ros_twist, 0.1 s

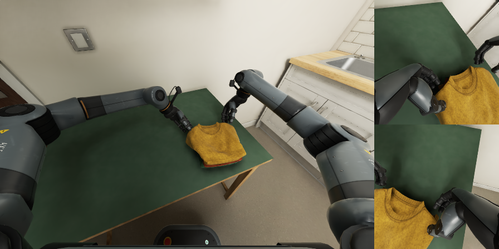R 602 -214 72, -69 19 -70, 72 19 -66, 42, tips 17 18 124, 26 76 125, 6 77 125, -15 76 121. L 551 -8 74, -50 -64 -59, -76 -1 65, 42, tips 17 -17 123, 26 -76 124, 6 -76 125, -15 -77 121. Base. Head 0 46. Camera 131 0 526, 70 0 -72, 0 -100 0

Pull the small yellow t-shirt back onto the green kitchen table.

right_twist: {linear: {x: -0.020, y: -0.003, z: -0.014}, angular: {x: 0.00, y: 0.00, z: 0.00}}
right_gripper: {position: 0.042}
right_thumb: {thumb_x: 0.000, thumb_y: 0.000, thumb_z: 0.000}
right_index: {index_x: 0.000, index_y: 0.000, index_z: 0.000}
right_middle: {middle_x: 0.000, middle_y: 0.000, middle_z: 0.000}
right_ring: {ring_x: 0.000, ring_y: 0.000, ring_z: 0.000}
left_twist: {linear: {x: -0.021, y: -0.006, z: -0.010}, angular: {x: 0.00, y: 0.00, z: 0.00}}
left_gripper: {position: 0.042}
left_thumb: {thumb_x: 0.000, thumb_y: 0.000, thumb_z: 0.000}
left_index: {index_x: 0.000, index_y: 0.000, index_z: 0.000}
left_middle: {middle_x: 0.000, middle_y: 0.000, middle_z: 0.000}
left_ring: {ring_x: 0.000, ring_y: 0.000, ring_z: 0.000}
cmd_vel: {linear: {x: 0.000, y: 0.000}, angular: {z: 0.00}}
head: {pan: 0.00, tilt: 0.00}
